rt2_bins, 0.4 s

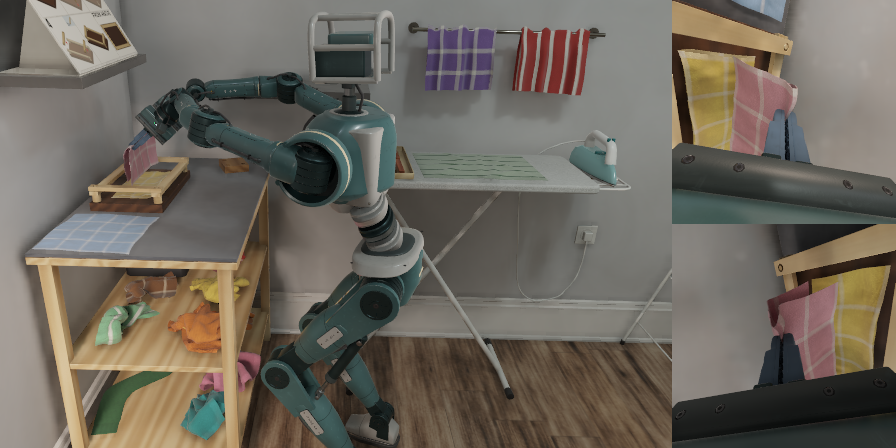R 751 -155 186, 71 23 -67, -64 -20 -74, 2. L 704 2 184, 71 23 -66, 63 20 75, 2. Base. Camera -397 1448 660, 27 -88 -39, -95 -31 3

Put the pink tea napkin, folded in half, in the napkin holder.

0 149 134 119 129 124 128 255 149 134 119 129 125 128 255 128 128 128
